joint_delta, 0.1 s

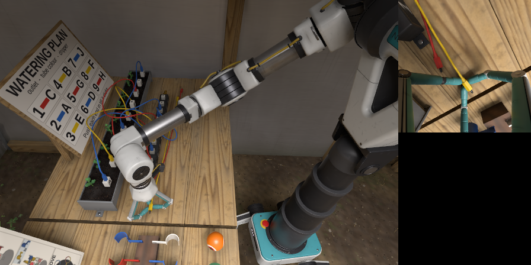R joints 47 9 -48 54 -142 86 102, 599 -19 -13, 0 0 -100, -31 95 0, 13, tips 0 -13 166, 12 7 167, -11 5 166. Torso joints 487. Base. Camera 473 330 786, -8 -65 -76, -99 11 1

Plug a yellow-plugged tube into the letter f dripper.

R509511501535511533513487t500501500i495498497m503500499 B500500500
